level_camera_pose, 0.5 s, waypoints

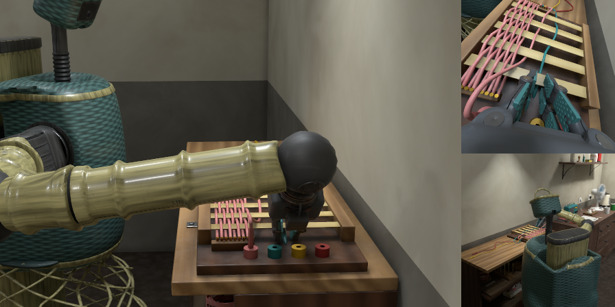R 96 380 944, -4 69 72, 100 0 6, 16. Base. Camera 432, 0 26 97, 100 0 0
R524595486496569572600500506016 B500500500

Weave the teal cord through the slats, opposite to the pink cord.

R524596488496567574600500506016
